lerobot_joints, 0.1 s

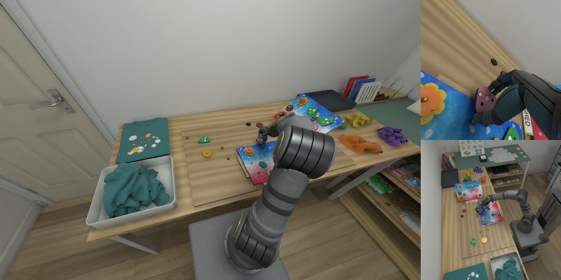R joints 45 19 5 106 33 26 -52, 462 -265 71, -1 0 -100, 97 -25 -1, 46, tips 13 9 104, 18 67 105, 4 67 105. Torso joints 450. Base. Camera 17 138 623, 67 -17 -72, -25 -97 0
{"j1.pos": 44.6, "j2.pos": 18.5, "j3.pos": 5.1, "j4.pos": 106.1, "j5.pos": 32.8, "j6.pos": 25.6, "j7.pos": -52.0, "grip.pos": 57, "thumb_x.pos": 12.6, "thumb_y.pos": 9.0, "thumb_z.pos": 104.5, "index_x.pos": 17.9, "index_y.pos": 67.4, "index_z.pos": 105.3, "middle_x.pos": 3.5, "middle_y.pos": 67.0, "middle_z.pos": 105.0, "t1.pos": 449.5, "forward.pos": 0.0, "left.pos": 0.0, "turn_left.pos": 0.0}

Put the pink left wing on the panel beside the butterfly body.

{"j1.pos": 61.8, "j2.pos": 17.6, "j3.pos": 11.6, "j4.pos": 107.9, "j5.pos": 42.8, "j6.pos": 39.4, "j7.pos": -83.8, "grip.pos": 38, "thumb_x.pos": 13.6, "thumb_y.pos": 29.4, "thumb_z.pos": 101.5, "index_x.pos": 17.5, "index_y.pos": 54.9, "index_z.pos": 103.4, "middle_x.pos": 3.6, "middle_y.pos": 59.7, "middle_z.pos": 103.2, "t1.pos": 449.5, "forward.pos": 0.1, "left.pos": 0.1, "turn_left.pos": 0.0}
